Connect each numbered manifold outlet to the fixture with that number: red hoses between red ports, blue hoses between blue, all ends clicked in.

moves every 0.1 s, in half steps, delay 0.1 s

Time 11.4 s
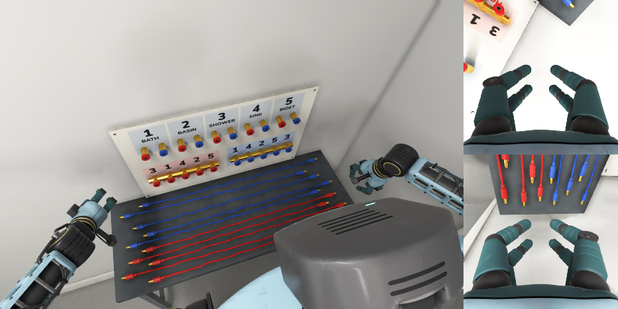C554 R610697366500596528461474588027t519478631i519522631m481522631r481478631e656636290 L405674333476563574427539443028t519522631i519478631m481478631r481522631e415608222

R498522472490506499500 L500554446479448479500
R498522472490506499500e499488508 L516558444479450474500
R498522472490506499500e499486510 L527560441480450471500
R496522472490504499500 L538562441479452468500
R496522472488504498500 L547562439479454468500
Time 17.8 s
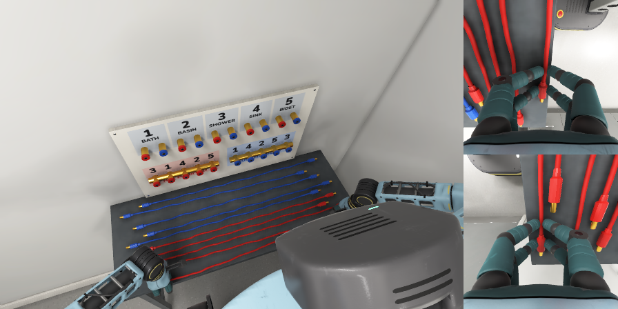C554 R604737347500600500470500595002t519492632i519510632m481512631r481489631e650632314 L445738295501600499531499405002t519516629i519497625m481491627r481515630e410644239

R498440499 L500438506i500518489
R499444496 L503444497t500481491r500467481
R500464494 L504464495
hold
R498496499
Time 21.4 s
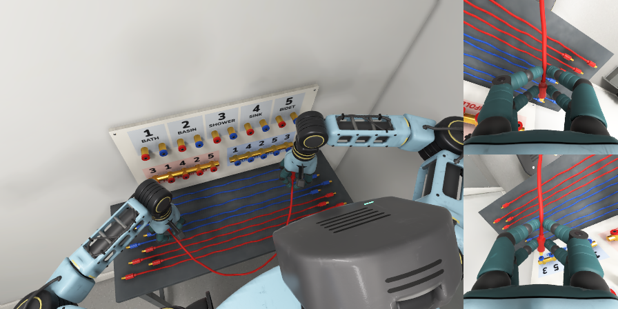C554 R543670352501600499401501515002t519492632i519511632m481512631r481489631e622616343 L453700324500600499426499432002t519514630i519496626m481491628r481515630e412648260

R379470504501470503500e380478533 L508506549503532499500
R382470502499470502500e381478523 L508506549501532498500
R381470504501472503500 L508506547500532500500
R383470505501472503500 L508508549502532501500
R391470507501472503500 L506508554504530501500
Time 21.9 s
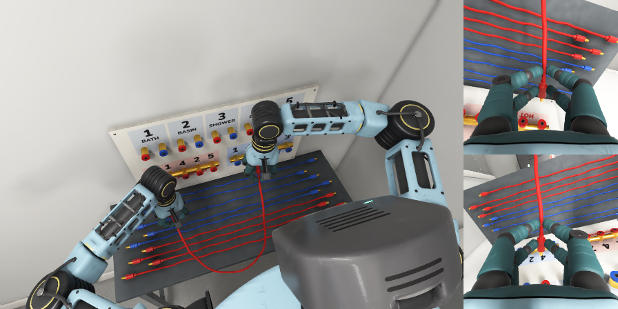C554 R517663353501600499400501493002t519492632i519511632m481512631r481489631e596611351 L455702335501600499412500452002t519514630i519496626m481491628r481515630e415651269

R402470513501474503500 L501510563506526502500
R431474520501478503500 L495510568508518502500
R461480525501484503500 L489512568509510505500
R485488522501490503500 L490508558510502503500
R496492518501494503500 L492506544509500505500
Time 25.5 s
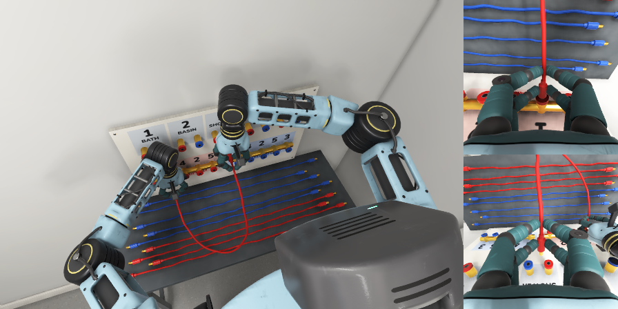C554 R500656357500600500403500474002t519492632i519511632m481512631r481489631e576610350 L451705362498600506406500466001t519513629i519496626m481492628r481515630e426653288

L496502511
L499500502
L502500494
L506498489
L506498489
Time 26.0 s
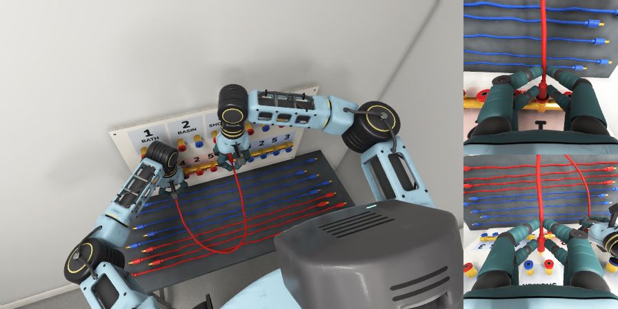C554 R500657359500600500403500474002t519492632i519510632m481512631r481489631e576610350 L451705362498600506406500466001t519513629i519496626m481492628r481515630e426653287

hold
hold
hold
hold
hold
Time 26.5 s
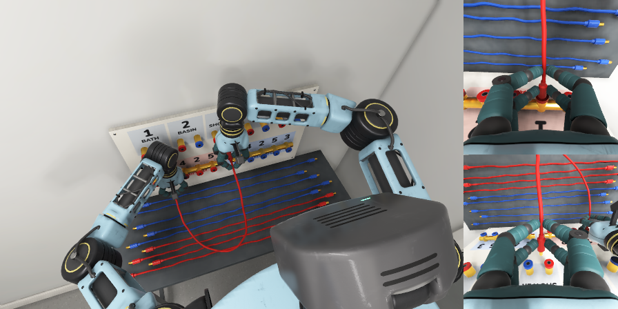C554 R500657359500600500403500475002t519492632i519510632m481512631r481489631e576610350 L451705362498600506406500467001t519513629i519496626m481492628r481515630e425653286

hold
L504498493
L504498495t500477487i500526482m500530479r500461474
Lt500493497i500505498m500509496r500483492
L505498491t500506501i500486505m500489503r500503500
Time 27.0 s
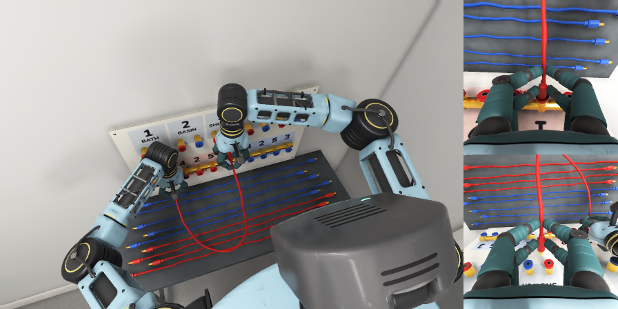C554 R500657359500600500403500474002t519492632i519510632m481512631r481489631e576610350 L451705362498600506406500467002t519514630i519496626m481492628r481515630e425653286

L510492476t500509501i500481505m500486503r500507500
L517484453t500510501i500478505m500484503r500508500
L523470428496502499500t500506501i500488502m500490502
L527460408490504497500t500501501i500496501m500497501r500502501
L530452392489502496500i500501500e465480451
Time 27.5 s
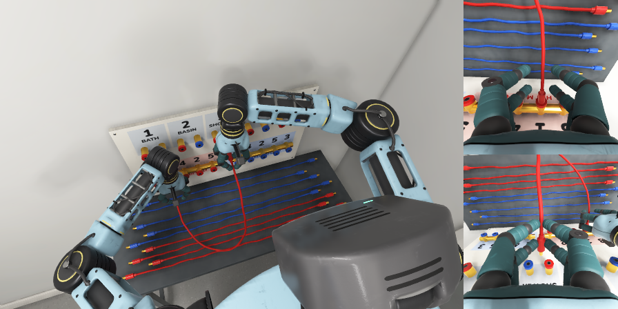C554 R500657359500600500403500474002t519492632i519510632m481512631r481489631e576610350 L453702353498600506406500467030t519523631i519476631m481477631r481523631e422653282

L532444384489500496500t500499500r500499500
L537436382492496498500r500499500
R501498496499500502500 L537432382494494498500
R493500496498500508500 L529432381496492499500
R480500491496500513500 L516436383496490499500
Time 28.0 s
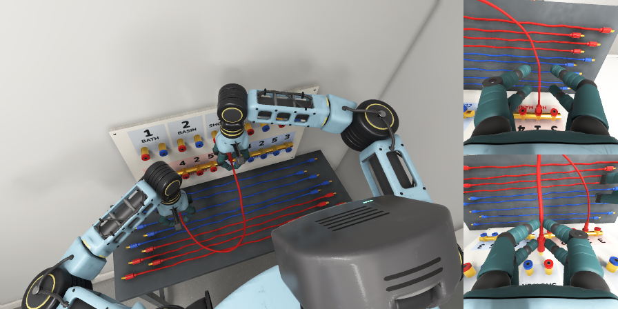C554 R500657359500600500403499474002t519492632i519510632m481512631r481489631e576610350 L460689329500600501406500466028t519522631i519478631m481478631r481522631e415648270

R459502489492498525500e499512502 L488450400496488499500
R440504483490498537500 L462466423498488499500
R430506482488498544500 L442482446498488499500
R426506481487498546500 L432490462498488499500
R426506481487498548500 L430496469498488499500
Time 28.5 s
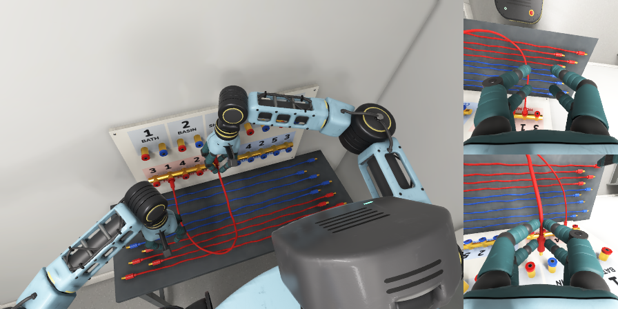C554 R488658356478597493406477474002t519492632i519510632m481512631r481489631e576613350 L454681311500600501409500458028t519522631i519478631m481478631r481522631e408639253

R427506479487500548500 L429498473498490499500
R427506479487500548500 L429498473500490500500
R425506478487500548500e495550503 L429498473499490502500
R424506480487498548500e492552499 L427498473499490502500
R424506480487498548500e490556497 L427498473499490502500
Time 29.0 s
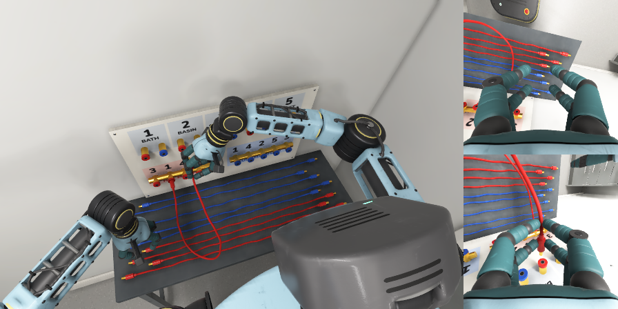C554 R471659352447583484420445477002t519492632i519510632m481512631r481489631e576623351 L438681306501600500413501451028t519522631i519478631m481478631r481522631e408627236

R424508480487498548500e487562494 L427498473500490500500
R424508480487500548500e482566490 L429498473500490500500
R424508480487500548500e473570485 L427498473499490502500
R425510485487500546500e467572479 L425498472499488502500
R432516497490498539500e460562475 L421498471499488502500
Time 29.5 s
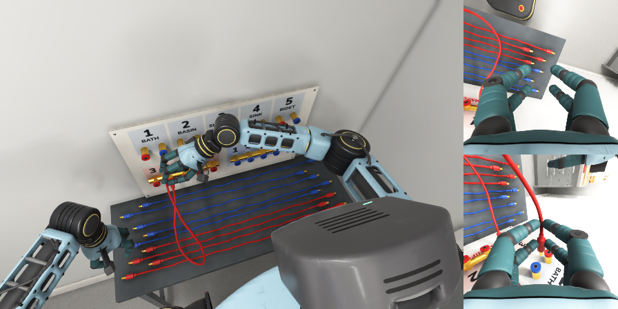C554 R453660348423559476444419483002t519492632i519510632m481512631r481489631e572635350 L422681301501600500417501445028t519522631i519478631m481478631r481522631e412617226

R442520511495500528500e453546475 L424498469500488500500
R459520516e461530477 L436498476
R474516515502502507500 L457498482499494502500
L478498491499496502500
R499502504
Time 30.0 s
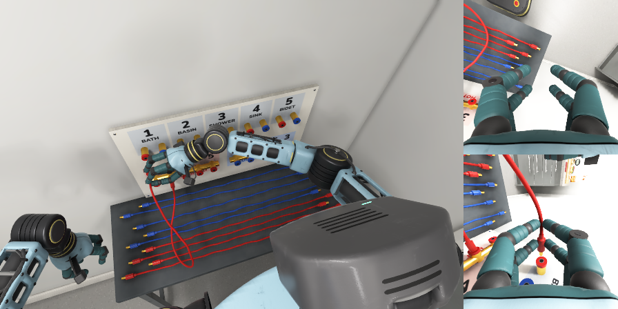C554 R442664350415546474457411485002t519492632i519510632m481512631r481489631e564645345 L408681296501600500421501439028t519522631i519478631m481478631r481522631e415612221

hold
hold
hold
L503498497
hold
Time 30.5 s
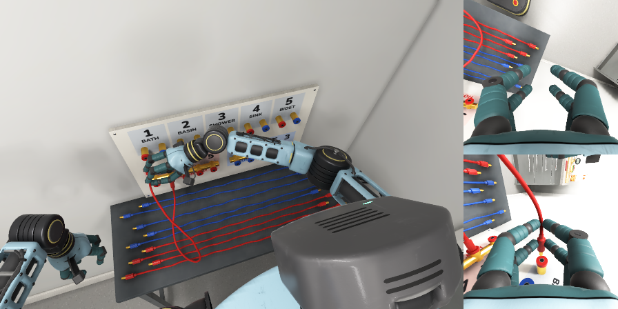C554 R442664350415546475457411485002t519492632i519510632m481512631r481489631e564645345 L407681296501600500421500438028t519522631i519478631m481478631r481522631e415612221

hold
hold
hold
hold
hold
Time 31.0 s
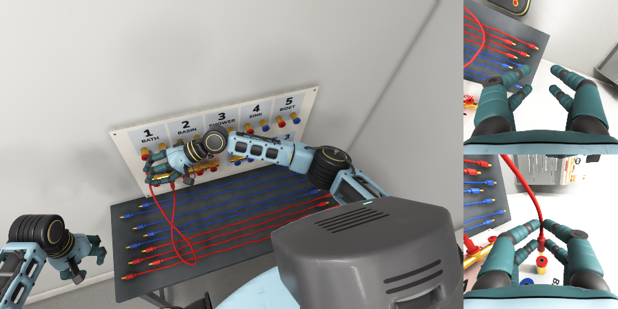C554 R442664350415546475457411485002t519492632i519510632m481512631r481489631e564645345 L407681296501600500421500438028t519522631i519478631m481478631r481522631e415611221

hold
hold
hold
hold
R499496508500498500500
R495496515500496500500
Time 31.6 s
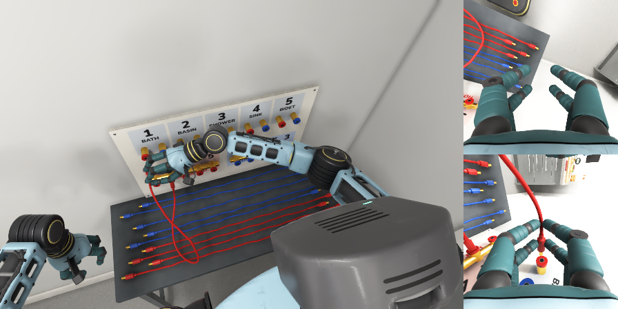C554 R442664350415546475457411485002t519492632i519510632m481512631r481489631e564645345 L407681296501600500421500438028t519522631i519478631m481478631r481522631e415611221

R493496521
R494498519
R496498520
R496498518
hold
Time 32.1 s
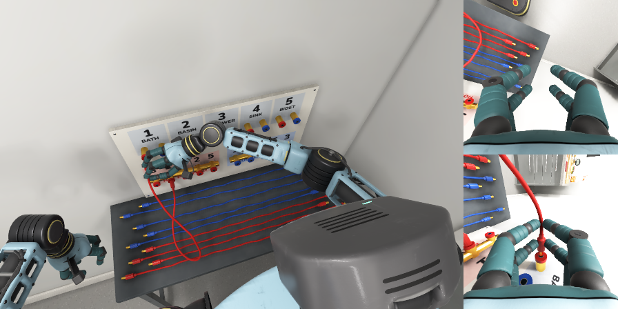C554 R440664355415546473457411484002t519492632i519510632m481512631r481489631e560644343 L407681296501600500421500438028t519522631i519478631m481478631r481522631e415611221

R500498506
hold
hold
hold
hold
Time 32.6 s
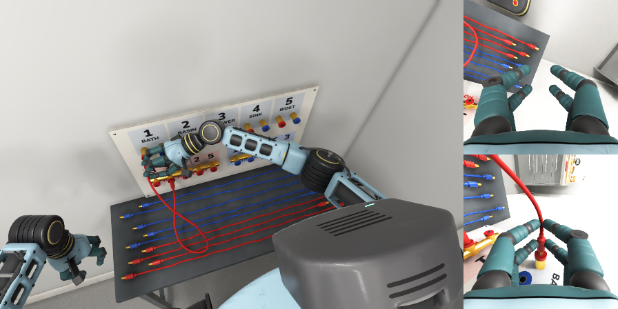C554 R440664356415546473457411484002t519492632i519510632m481512631r481489631e558644343 L407681295501600500421500438028t519522631i519478631m481478631r481522631e415612221

R497500516t500529482i500460470m500462474r500537474
R494502525t500534475i500453459m500456463r500543464
R491504535t500535474i500453457m500455462r500544462
R491508535m500455461r500544461
R491506535i500453456
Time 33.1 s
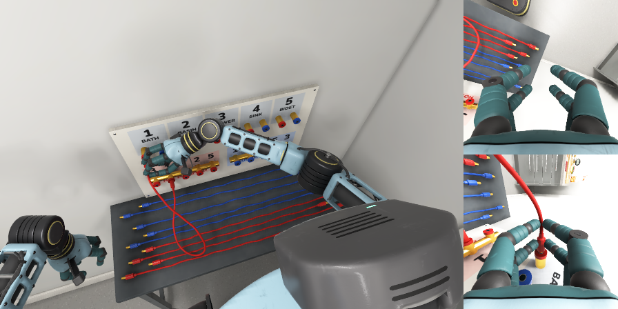C554 R440664357416546472457411484002t519492632i519510632m481512631r481489630e556644342 L408681295500600500421500438028t519522631i519478631m481478631r481522631e415612221

hold
R495504523
R498502512
R501500504
R504498499
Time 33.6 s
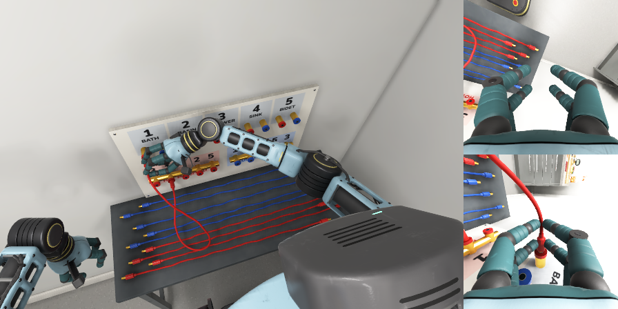C554 R440664357415546472457411484002t519492632i519510632m481512631r481489630e554643341 L408680294500600500421500438028t519522631i519478631m481478631r481522631e415612221

R505498497
hold
hold
hold
R502498501
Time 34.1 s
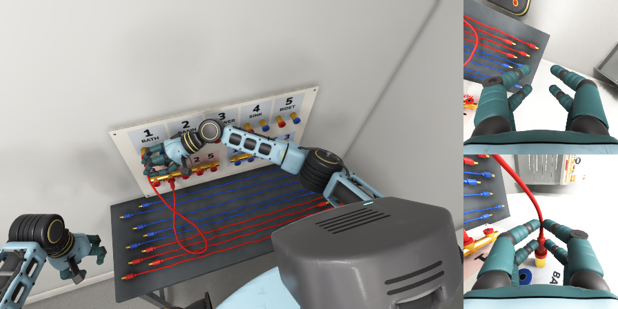C554 R440664357415546473457411484002t519492632i519510632m481512631r481489630e558644343 L407681296501600500421500439028t519522631i519478631m481478631r481522631e415612221

hold
hold
R499500508
R498502518
R495506528
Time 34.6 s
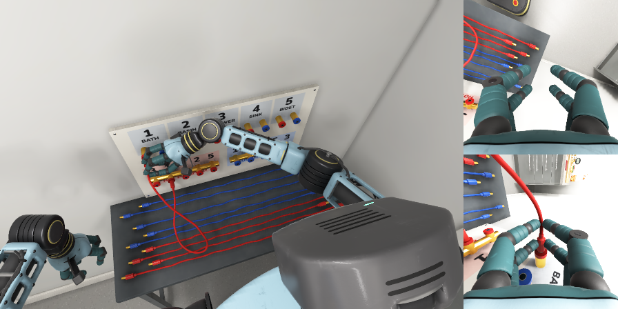C554 R440664357415546473457411484002t519492632i519510632m481512631r481489630e557644342 L407681295501600500421500438028t519522631i519478631m481478631r481522631e415612221

R492508537
R490508537
hold
R491506529
R493504527
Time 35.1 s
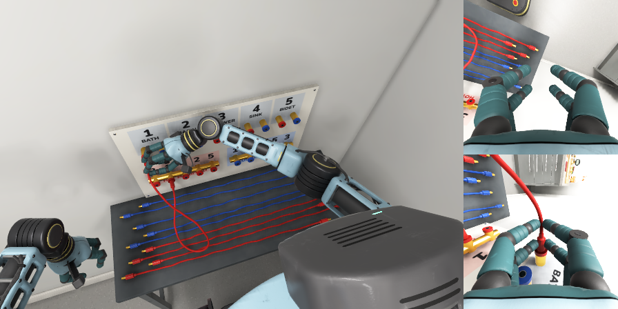C554 R440664358416546472458411483002t519492632i519510632m481512631r481489630e553643340 L408680294500600500421500438028t519522631i519478631m481478631r481522631e415612221

R495506528
R495508530
R495510530
R493510527
R496506518
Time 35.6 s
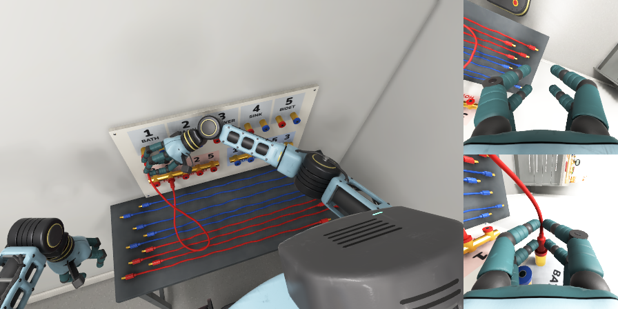C554 R440664358416546472457411483002t519492632i519510632m481512631r481489630e553643340 L408680294500600500421500438028t519522631i519478631m481478631r481522631e415612221

R500502506
R503500499e527502515
R505498491e525502514
Re514500509
hold
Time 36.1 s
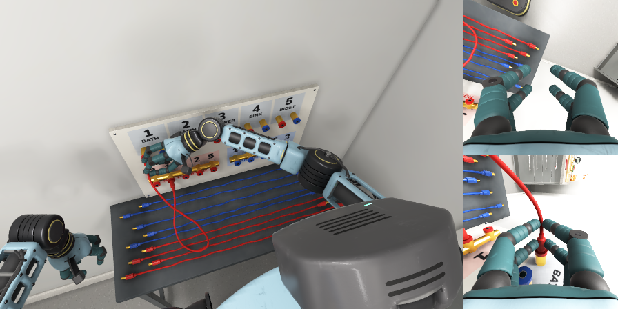C554 R440664358415546473457411484002t519492632i519510632m481512631r481489630e557644342 L407681296501600500421500439028t519522631i519478631m481478631r481522631e415612221

R504498493
hold
hold
hold
R504498495i500453458m500456462r500543463 L503498497
Rt500524484i500464474m500466477r500533477
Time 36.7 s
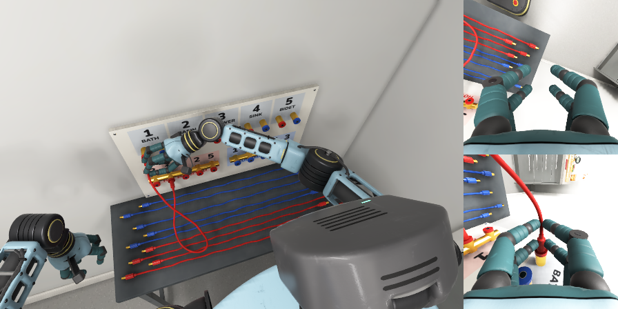C554 R440664358415546473457411484002t519492632i519510632m481512631r481489630e558644343 L407681296501600500421500438028t519522631i519478631m481478631r481522631e415612221

R503498497t500502496i500490493m500490494r500508495
R508496494t500487499i500510499m500508500r500490500
R525488489501500498500t500486500i500513500m500510501r500488501
R546478481500504494500t500485501i500516501m500511501r500488501 L504500499500498500500
R559470466504508482500t500494501i500509501m500507501r500493501 L508500501500492500500
R561468454505514470500t500499500i500503500m500503500r500498500e554438534 L511502504500488500500
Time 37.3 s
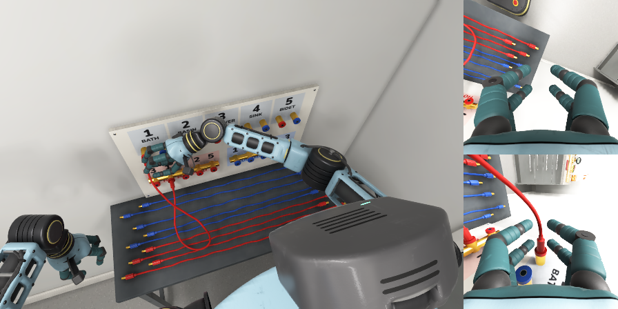C554 R442663357416547474456412484024t519479631i519519631m481520631r481480631e561644345 L407681295501600500421500438028t519522631i519478631m481478631r481522631e415612221

R557470445506518462500m500500499e537412529 L513502504500486500500
R556472442505520458500i500499500m500499500 L513504504502484501500
R561476446506522456500 L511504504502484501500
R571480453505524458500 L513504504500482500500
R592488468503526459500 L515504507500482500500
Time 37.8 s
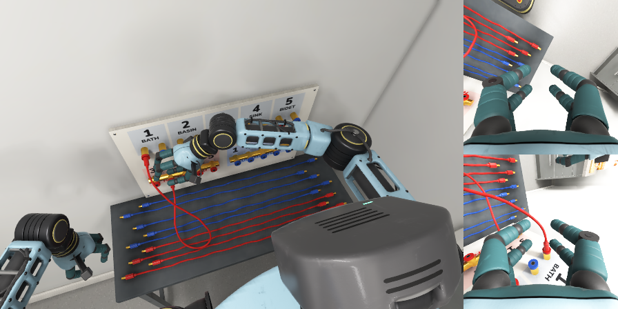C554 R455657346428568486433427488029t519477631i519522631m481522631r481477631e571628350 L409682297501600500428501430028t519522631i519478631m481478631r481522631e414612221

R611496481499526462500 L517504507499482502500
R626506498496526465500 L517504507499482502500
R634514509495526469500e578472506 L515504507500482500500
R637520516492526472500e587480503 L515504505500482500500
R639522519492526472500e591482497 L513504504500482500500
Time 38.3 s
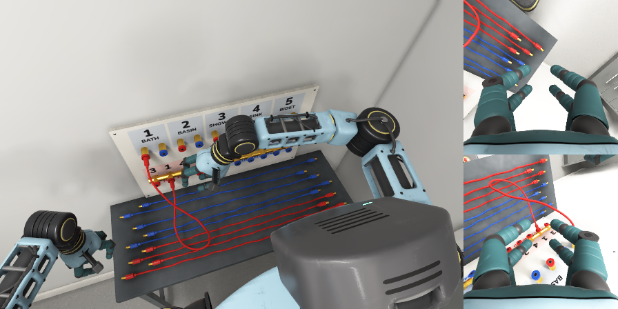C554 R478657343446584498416446503028t519477631i519522631m481522631r481477631e583617352 L412683298500600500438500421028t519522631i519478631m481478631r481522631e413614223

R638522521492526472500 L513504504500482500500
R638520521494526473500 L513504504500482500500
R638520521494526473500 L513504504502482501500
R639522519494526473500 L515504505502482501500
R639522519491526474500e586502473 L515504507500482500500
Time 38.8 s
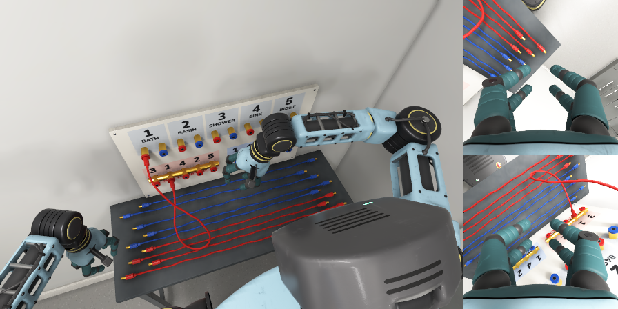C554 R507662348463593503410463523028t519477631i519522631m481522631r481477631e604615350 L414684300501600500450500414028t519522631i519478631m481478631r481522631e413615224

R638522521491526474500e588502467 L513504506500482500500
R638522521492526472500e583502463 L513504506500482500500
R638522521494526473500e580506458 L513506504500482500500
R638522521494528473500 L513506506500482500500
R638526523493528475500 L512508508500480500500
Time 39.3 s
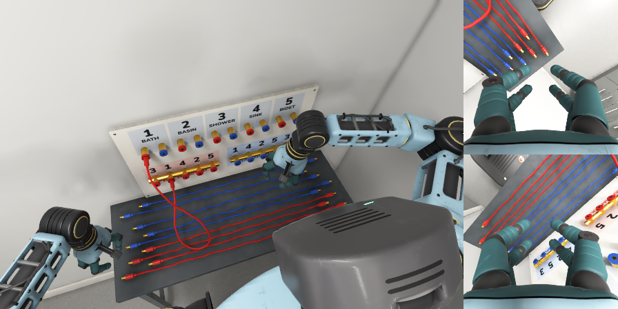C554 R536667352481598503411481541028t519477631i519522631m481522631r481477631e623616343 L417686301501600500462500408028t519522631i519478631m481478631r481522631e412616226

R631538529493532477500 L509518518499478502500
R623552537492534479500 L506530527499474502500
R606570548495540482500 L501546542500468500500
R591586558496542486500 L496558553502464501500
R574600563499544491500 L490570564502460501500
